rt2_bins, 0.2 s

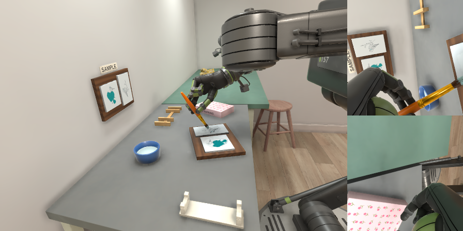R 362 -342 120, 50 64 -59, -71 -8 -70, 8, tips 15 30 125, 16 63 125, 7 44 75, -10 40 66, -22 39 59. L 473 -2 125, 43 70 -58, -85 52 0, 8, tips 16 -34 124, 25 -56 125, 6 -58 125, -10 -43 56, -22 -42 51. Base. Camera 433 568 341, 18 -91 -38, -98 -15 -11

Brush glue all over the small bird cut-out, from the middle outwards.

0 128 127 128 128 128 128 232 128 128 128 128 128 128 128 128 128 128 128 128 128 128 128 123 121 122 128 128 128 255 128 128 128 128 128 128 128 128 128 128 128 128 128 128 128 128 128 128
